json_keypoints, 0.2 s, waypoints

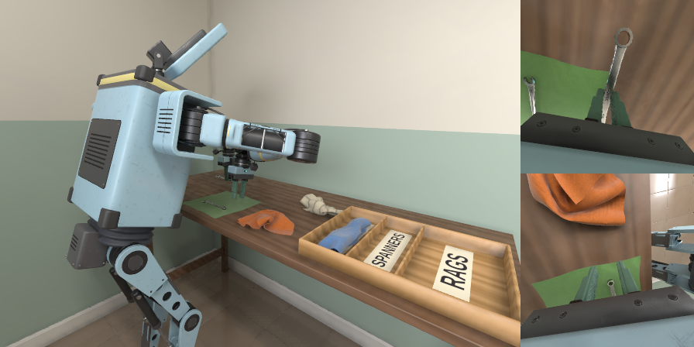R 295 -173 921, -17 1 -98, -98 0 17, 35. L 476 81 919, -1 1 -100, 100 -1 -1, 15. Base. Camera -409 -887 1246, 74 63 -22, 65 -76 2
{"right": {"points": [316.2, -173.8, 1039.4, 322.3, -173.0, 916.5, 268.3, -172.9, 926.1]}, "left": {"points": [476.3, 80.5, 1039.1, 492.9, 80.8, 919.0, 458.3, 81.3, 919.2]}, "base": [0.0, 0.0, 0.000]}

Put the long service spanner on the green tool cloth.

{"right": {"points": [321.5, -181.7, 1038.4, 322.7, -180.7, 915.3, 268.6, -180.6, 927.2]}, "left": {"points": [409.1, 32.9, 1033.0, 418.4, 32.8, 912.9, 398.4, 32.8, 913.0]}, "base": [-0.1, 0.1, 0.000]}
